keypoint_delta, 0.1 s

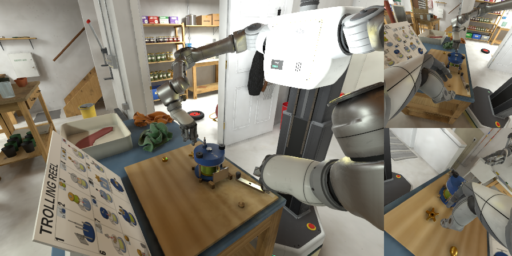R -31 400 715, 0 100 0, 67 0 -74, 21, tips 14 25 134, 17 77 136, 6 47 81, -11 44 71. L 193 285 316, 36 76 54, 83 0 -55, 36, tips 14 -25 134, 26 -76 135, 7 -76 136, -11 -43 71. Base. Camera 498, -2 43 90, 100 4 0

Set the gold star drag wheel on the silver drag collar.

R499522502497499503503500496t500500500i499500500m500500500r500500500 L500500500504500497496500502t500500500r500500499 B500500500
